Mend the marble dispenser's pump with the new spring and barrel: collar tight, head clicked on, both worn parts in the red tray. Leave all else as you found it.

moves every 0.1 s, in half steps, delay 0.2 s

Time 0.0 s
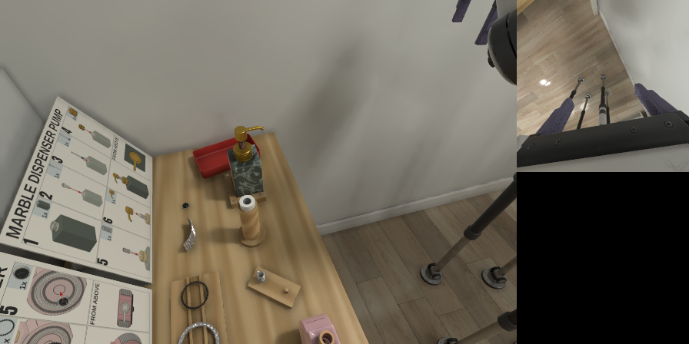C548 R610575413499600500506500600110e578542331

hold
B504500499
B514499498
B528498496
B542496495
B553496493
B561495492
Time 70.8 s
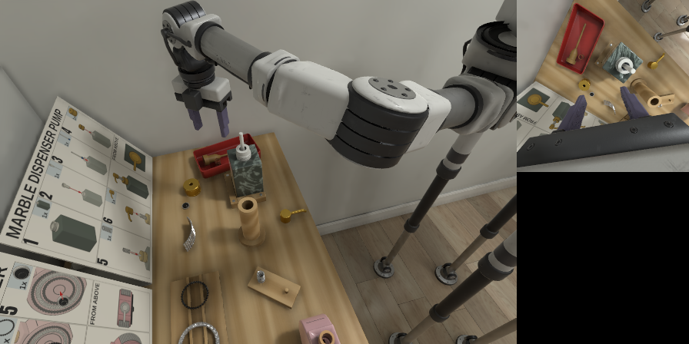C548 R461608379501600501590500457062e528557314

R420574501499492502500
R442592500499490502500
R467606500499490502500
R486610499499492502500
R496602499500494503500
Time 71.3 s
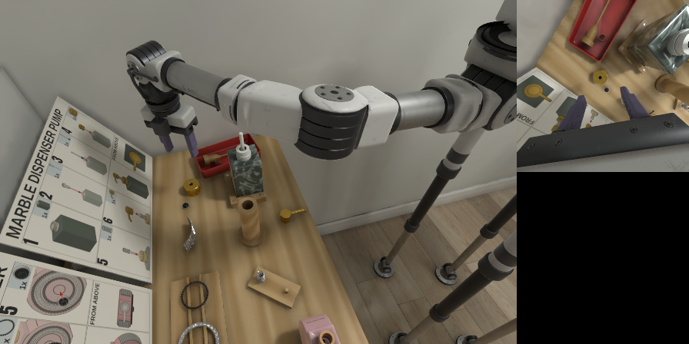C548 R441625379501600500593499464062e517567329

R500584500500496503500
R500552500
R502526501500498500500
hold
hold
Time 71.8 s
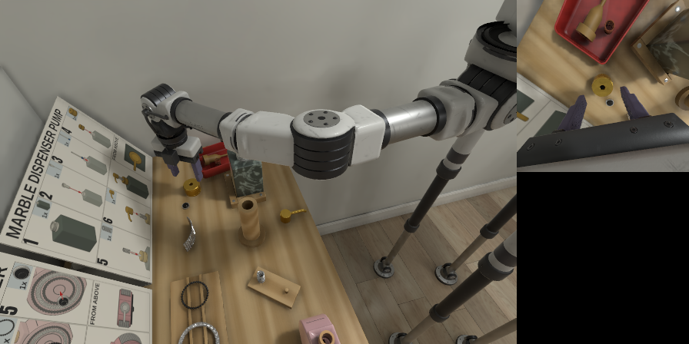C548 R440646379500600500595500468062e516578329

hold
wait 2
R497524500
R497548500
R499556502
R500544500
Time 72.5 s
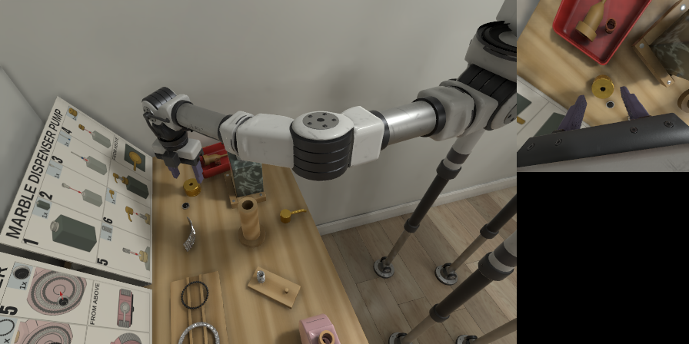C548 R440649379500600500595500468062e516579329

R500532500
R501524498
R500514500
hold
hold
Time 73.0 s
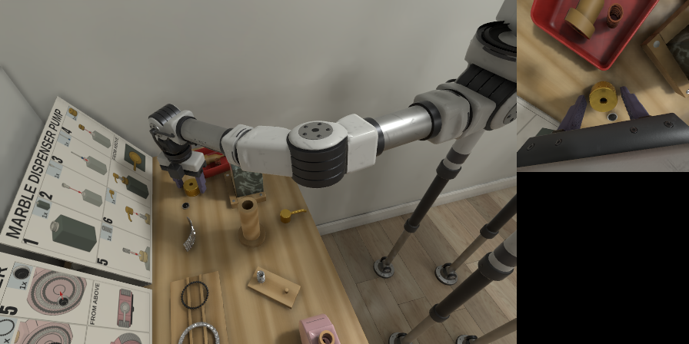C548 R440659379500600500595500468062e515585331

R500500500500500500460
R500500500500500500460
R500500500500500500460
R500500500500500500460
R500500500500500500490
R500500500500500500490
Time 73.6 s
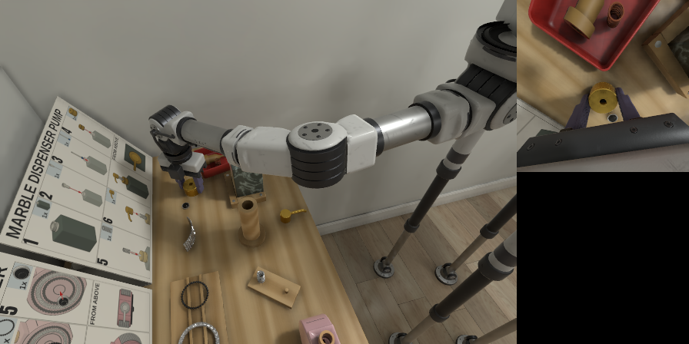C548 R440659379500600500595500468044e515585331

R500500500500500500490
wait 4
R500466500500498500500
R500432500500496500500
R498404499499490502500
R500398500500486500500
R500392500500482500500
